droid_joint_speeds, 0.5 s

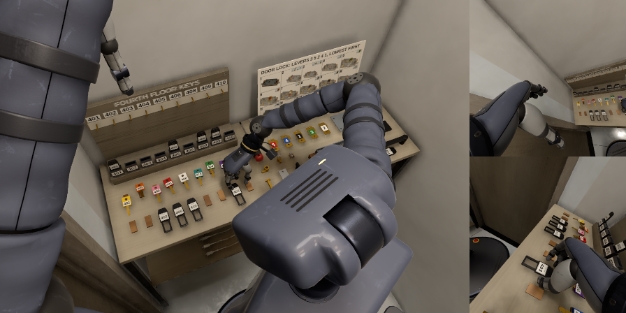R joints 82 63 -121 100 130 -35 -60, 410 -238 53, -24 9 -97, 37 93 0, 23, tips 15 20 125, 15 74 126, 6 43 74, -10 41 66, -22 39 59. L joints 155 12 -91 59 112 -108 50, 412 48 762, 0 0 -100, -100 0 0, 96, tips 15 12 123, 21 -106 124, 4 -106 125, -13 -107 122, -28 -104 102. Torso joints 817. Base. Camera 53 176 1061, 37 -40 -84, -73 -69 1

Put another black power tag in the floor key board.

[-0.22, -0.13, 0.09, -0.18, 0.07, 0.07, -0.12, 0.76, 0.000, 0.000, 0.000, 0.000, 0.000, 0.000, 0.000, 0.000, 0.000, 0.000, 0.000, 0.000, 0.000, 0.000, 0.000, 0.00, 0.00, 0.00, 0.01, 0.00, 0.00, 0.01, 0.00, 0.000, 0.000, 0.000, 0.000, 0.000, 0.000, 0.000, 0.000, 0.000, 0.000, 0.000, 0.000, 0.000, 0.000, 0.000, 0.000, 0.000, 0.000, 0.000]
